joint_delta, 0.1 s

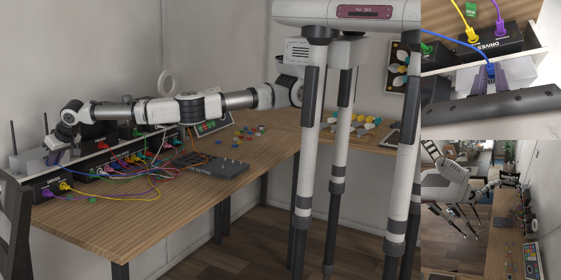R joints -63 85 90 40 -103 -56 28, 878 472 138, 56 -1 -83, 0 100 -1, 15. Torso joints 660. Base. Camera -346 1354 665, 53 -79 -30, -83 -56 1

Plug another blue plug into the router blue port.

R496498499509504513496511
